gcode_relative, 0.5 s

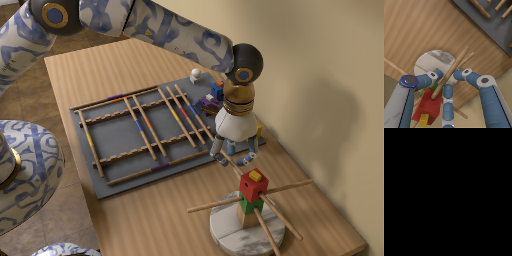R 588 -210 169, -1 0 -100, 99 13 -1, 23, tips 0 -19 147, 17 10 146, -17 10 146. Base. Camera 272 -706 807, 29 67 -68, 92 -40 0

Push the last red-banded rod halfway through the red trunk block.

G91 G1 X5.4 Y73.2 Z23.1 A0.0 B-0.1 C-1.3 S22.7
